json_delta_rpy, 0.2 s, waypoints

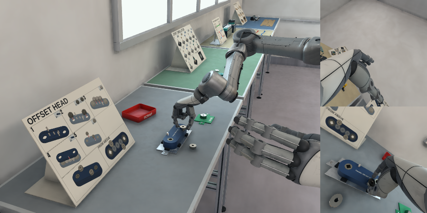R 635 -93 58, 3 0 -100, 99 -16 3, 18, tips 15 27 134, 16 74 136, 7 47 80, -11 43 71. L 339 581 420, 83 -54 11, -50 -82 -29, 104, tips 9 10 133, 25 -112 135, 6 -113 135, -11 -113 131. Base. Camera 349 1083 654, 29 -88 -39, -95 -31 1

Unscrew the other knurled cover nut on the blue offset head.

{"right": {"position": {"x": -1.1, "y": 2.0, "z": -0.2}, "rotation": {"roll": -0.1, "pitch": 0.0, "yaw": -0.1}, "grip": 0.14, "thumb": {"thumb_x": 0.4, "thumb_y": 2.4, "thumb_z": 0.0}, "index": {"index_x": -0.1, "index_y": 0.5, "index_z": -0.1}, "middle": {"middle_x": -0.3, "middle_y": 0.6, "middle_z": -0.4}, "ring": {"ring_x": 0.0, "ring_y": 0.0, "ring_z": -0.3}}, "left": {"position": {"x": 0.0, "y": 1.9, "z": -0.8}, "rotation": {"roll": 0.0, "pitch": -0.1, "yaw": 0.0}}}
